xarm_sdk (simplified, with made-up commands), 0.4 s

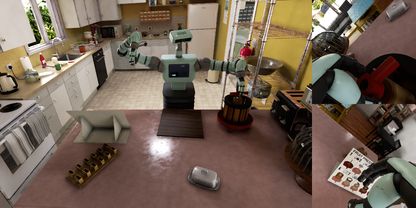R 354 -346 458, 0 0 -100, 95 -30 0, 34, tips 13 16 104, 20 62 105, 5 63 105. L 502 412 270, 0 0 -100, -99 -11 0, 42, tips 13 -12 105, 20 -66 105, 6 -67 105. Base. Camera 1707 -44 879, -86 -10 -50, -8 100 -5
right.set_servo_cartesian([354.1, -346.1, 458.1, -179.8, -0.1, 72.7])
right.set_gripper_position(357)
right.move_thumb(12.7, 16.2, 104.3)
right.move_index(19.9, 62.3, 105.1)
right.move_middle(5.3, 63.1, 105.1)
left.set_servo_cartesian([502.4, 411.9, 270.0, -179.9, 0.0, -83.4])
left.set_gripper_position(445)
left.move_thumb(13.1, -11.5, 104.7)
left.move_index(20.5, -66.0, 105.1)
left.move_middle(5.6, -66.6, 105.1)
base.move(0.0, 0.0, 0.0)

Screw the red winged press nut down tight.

right.set_servo_cartesian([353.9, -346.1, 458.2, -179.8, -0.1, 72.7])
right.set_gripper_position(358)
right.move_thumb(12.8, 16.1, 104.3)
right.move_index(20.0, 62.2, 105.2)
right.move_middle(5.8, 63.3, 104.9)
left.set_servo_cartesian([503.0, 422.2, 277.0, -169.7, -0.3, -83.9])
left.set_gripper_position(514)
left.move_thumb(12.9, -7.9, 104.7)
left.move_index(19.5, -69.8, 105.1)
left.move_middle(5.6, -70.2, 105.1)
base.move(-0.1, 0.1, 0.0)
